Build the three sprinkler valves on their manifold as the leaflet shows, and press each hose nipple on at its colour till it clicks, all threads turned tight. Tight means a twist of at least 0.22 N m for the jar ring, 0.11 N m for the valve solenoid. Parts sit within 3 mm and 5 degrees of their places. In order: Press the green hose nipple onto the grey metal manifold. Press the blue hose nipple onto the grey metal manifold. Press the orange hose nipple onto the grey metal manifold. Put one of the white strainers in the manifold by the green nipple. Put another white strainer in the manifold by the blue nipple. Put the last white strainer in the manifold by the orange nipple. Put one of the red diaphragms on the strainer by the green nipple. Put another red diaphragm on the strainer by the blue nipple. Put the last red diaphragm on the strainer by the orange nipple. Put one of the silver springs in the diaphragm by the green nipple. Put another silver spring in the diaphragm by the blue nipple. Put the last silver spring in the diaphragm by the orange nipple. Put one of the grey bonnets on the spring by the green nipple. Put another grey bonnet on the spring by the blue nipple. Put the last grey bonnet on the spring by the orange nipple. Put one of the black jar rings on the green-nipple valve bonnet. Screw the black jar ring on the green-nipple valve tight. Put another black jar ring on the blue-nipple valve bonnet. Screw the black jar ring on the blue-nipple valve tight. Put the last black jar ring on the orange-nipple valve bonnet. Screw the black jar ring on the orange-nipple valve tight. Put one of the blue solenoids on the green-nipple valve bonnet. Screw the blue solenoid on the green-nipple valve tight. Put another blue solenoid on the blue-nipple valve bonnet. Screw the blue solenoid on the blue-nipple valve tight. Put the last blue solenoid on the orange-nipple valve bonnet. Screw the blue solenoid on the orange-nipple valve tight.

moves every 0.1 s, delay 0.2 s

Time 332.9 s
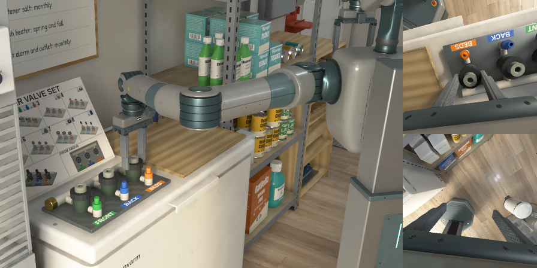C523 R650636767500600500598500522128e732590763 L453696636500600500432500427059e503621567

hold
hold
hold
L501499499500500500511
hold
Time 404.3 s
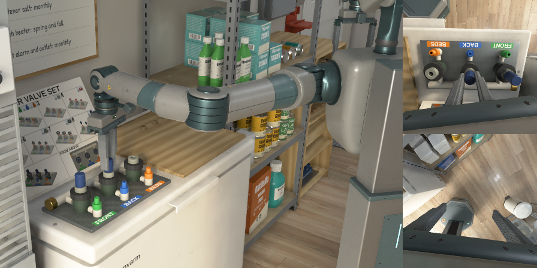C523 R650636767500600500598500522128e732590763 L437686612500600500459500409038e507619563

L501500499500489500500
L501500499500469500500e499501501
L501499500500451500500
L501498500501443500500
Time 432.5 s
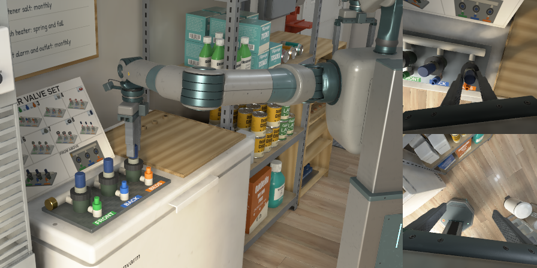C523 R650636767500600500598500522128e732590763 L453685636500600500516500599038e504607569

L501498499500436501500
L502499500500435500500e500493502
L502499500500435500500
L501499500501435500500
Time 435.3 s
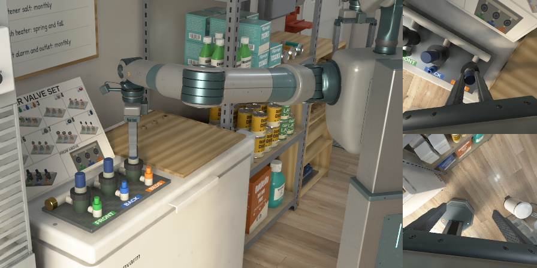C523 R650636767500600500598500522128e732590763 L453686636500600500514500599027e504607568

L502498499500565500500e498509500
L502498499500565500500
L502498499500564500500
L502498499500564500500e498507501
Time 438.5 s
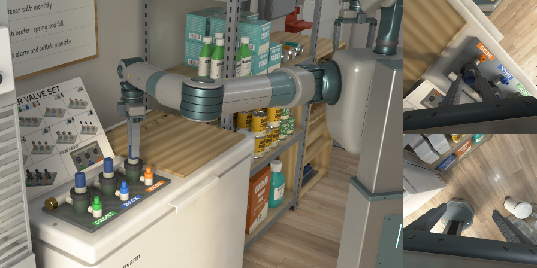C523 R650636767500600500598500522128e732590763 L453686636500600500551500414038e504614567

L501498500500435500500
L501499500500435500500e499494502
L501499500500435501500
L501498499500435501500e500496501
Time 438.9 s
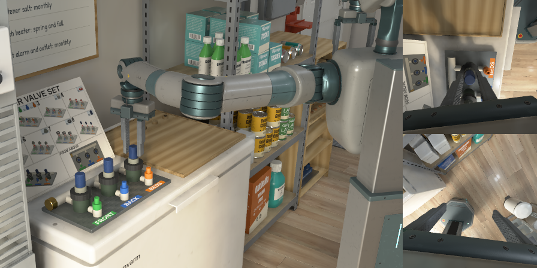C523 R650636767500600500598500522128e732590763 L453686636500600500598500480038e504612568

L501498499500435500500
L501499499501434500500
L501499499500434500500e499494502
L502499499500435500500
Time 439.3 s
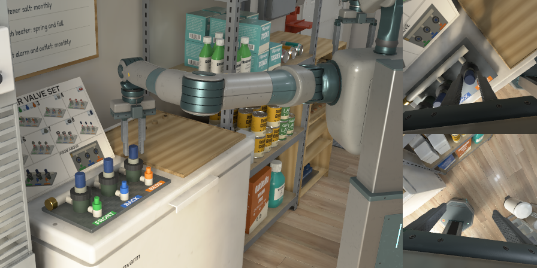C523 R650636767500600500598500522128e732590763 L453686636500600500581500559038e504610568

L502499500500439500500
L502499500500458500500
L501498499501479500500
L501498499
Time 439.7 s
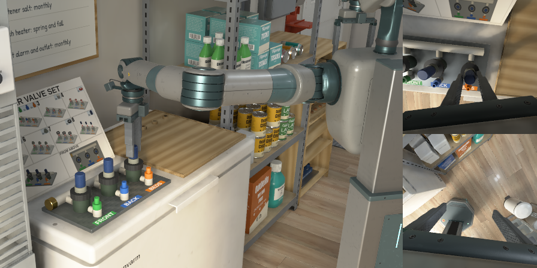C523 R650636767500600500598500522128e732590763 L453686636500600500525500597038e504608568

hold
hold
L501499499500501500485
hold
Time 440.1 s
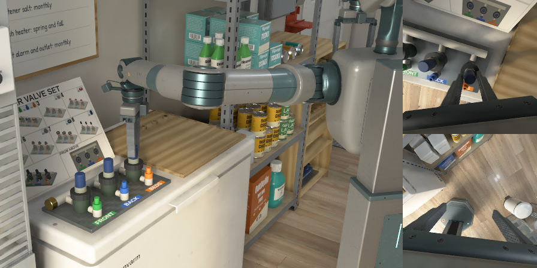C523 R650636767500600500598500522128e732590763 L453686636500600500515500599038e504607568

hold
hold
L501499499500503500500e498505501
L501499499500522500500e498505501
L501499500500543500500
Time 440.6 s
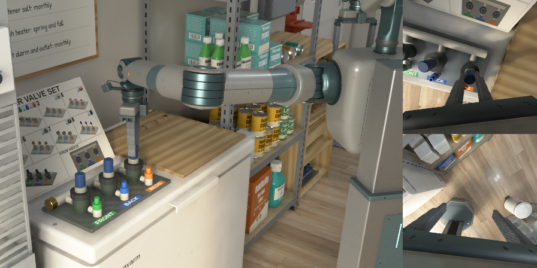C523 R650636767500600500598500522128e732590763 L453686636500600500516500599027e504607568

L501499500500557500500e498508500
L501499500500562501500
L501499500500563500500
L501499500500563500500e499506500
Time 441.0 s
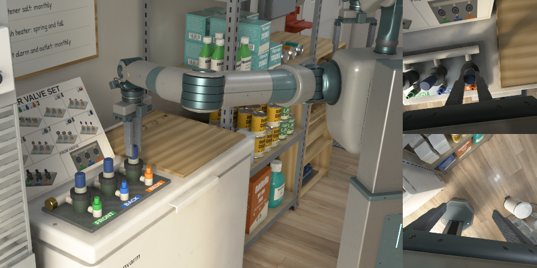C523 R650636767500600500598500522128e732590763 L453686636500600500571500571027e504610568

L501499500500563501500
L501499500500563501500e499507500
L502499500500563500500
L502499500500563500500e499506500
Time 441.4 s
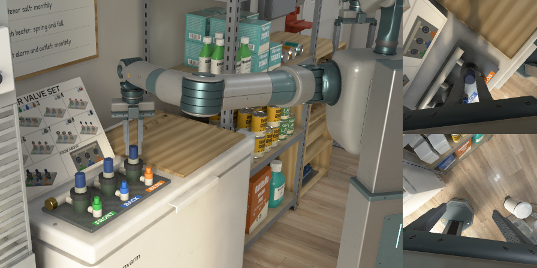C523 R650636767500600500598500522128e732590763 L453686636500600500600500498027e504612568

L502499500500563500500
L502499500500564500500e500508498
L502499500500564500500
L502499500500563500500
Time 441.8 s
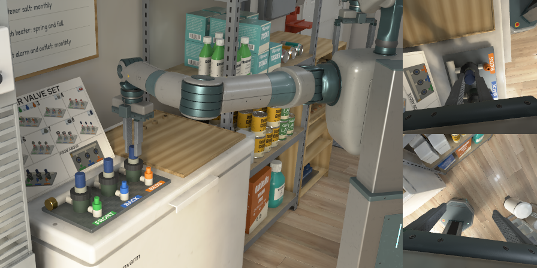C523 R650636767500600500598500522128e732590763 L453686636500600500568500427027e504614568

L502499500500563500500e500507499
L502499500500561500500
L502499500500554500500
L502499499500545500500
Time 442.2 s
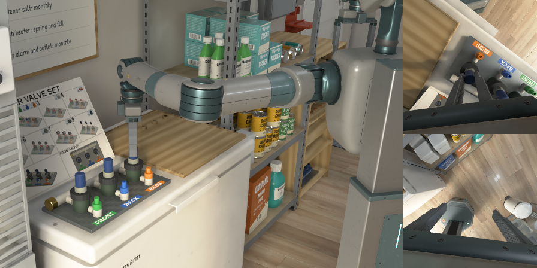C523 R650636767500600500598500522128e732590763 L453686636500600500496500400027e503616567

L502499499500539500500
L501499499500535500500e500504499
L501499500500524500500
L501499500500512500500
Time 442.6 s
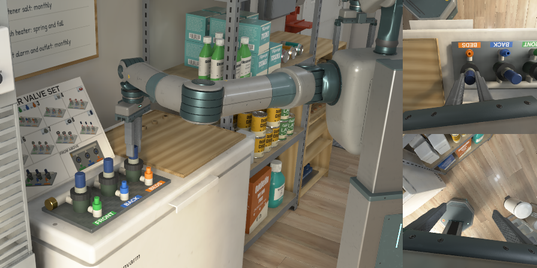C523 R650636767500600500598500522128e732590763 L453686636500600500447500415027e504616567

hold
hold
hold
L501499500500501500511
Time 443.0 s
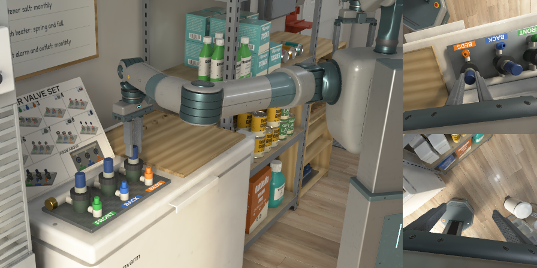C523 R650636767500600500598500522128e732590763 L453686636500600500439500421027e504617567

hold
L501499499
hold
L501492499
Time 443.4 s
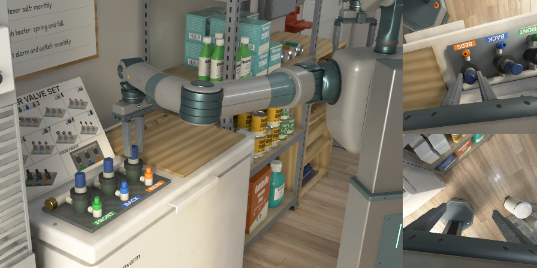C523 R650636767500600500598500522128e732590763 L453686636500600500438500421038e503617567

L501480499
L502464501
L504451505e496490506
L508449513500497500540e492491510
L512456523500492500540e487494515
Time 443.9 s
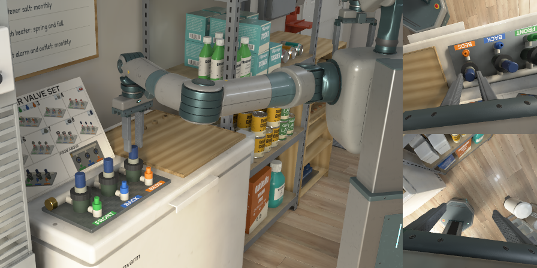C523 R650636767500600500598500522128e732590763 L453678636500600500438500421038e503614568

L516469533500486500540e485486519
L520482543500482500540e484481522
L523491549500479500540e480484528
L525496553500479500512
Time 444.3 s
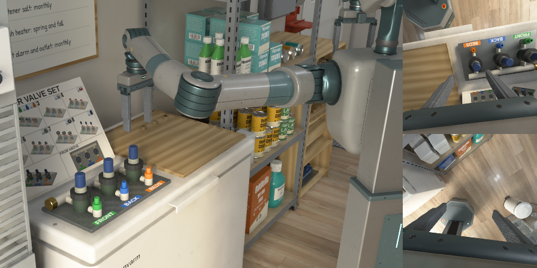C523 R650636767500600500598500522128e732590763 L457664644500600500445500416087e500612572

L523499547500481499500
L518500537501485499500
L512499524501490500500
hold
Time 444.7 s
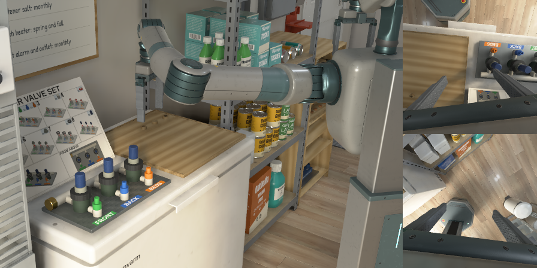C523 R650636767500600500598500522128e732590763 L465662662499600499469499405128e493608583

hold
L502499500
hold
hold
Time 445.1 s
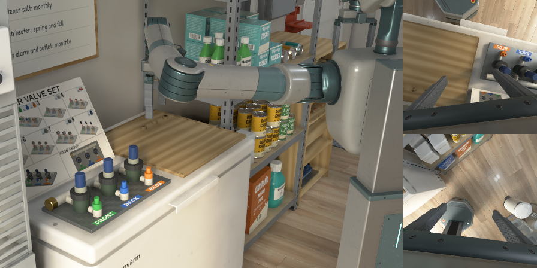C523 R650636767500600500598500522128e732590763 L468662668499600500477500403128e490608587

hold
hold
hold
hold
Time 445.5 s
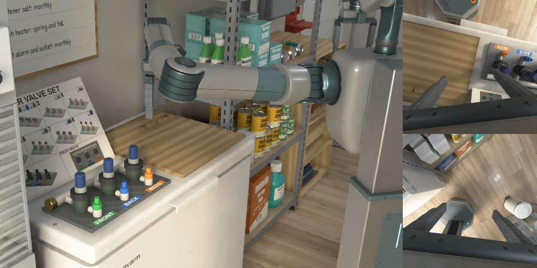C523 R650636767500600500598500522128e732590763 L468662668500600500477500403128e490608587

hold
hold
hold
hold
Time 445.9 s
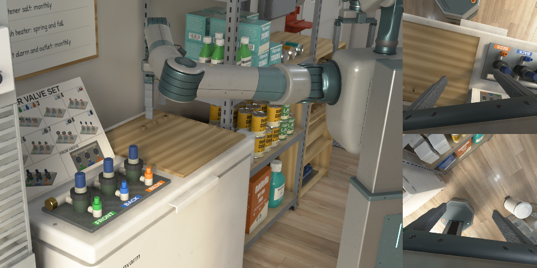C523 R650636767500600500598500522128e732590763 L468662668500600500477500403128e490608587

done
